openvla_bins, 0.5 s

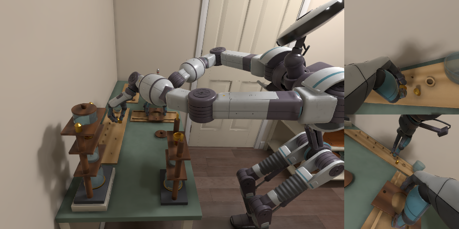R -106 -11 1349, -8 87 49, -100 -3 -9, 90, tips 21 2 154, 33 112 155, 9 112 155. L -314 22 1196, -8 87 48, 88 -17 45, 9, tips 21 -41 153, 34 -70 155, 9 -71 154. Base. Camera 679, 8 -87 -49

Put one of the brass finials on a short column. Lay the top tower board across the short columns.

129 124 126 128 128 128 160 128 128 128 128 128 128 128 128 128 136 77 58 127 139 134 0 128 127 128 128 129 128 128 128 128 128 128 128
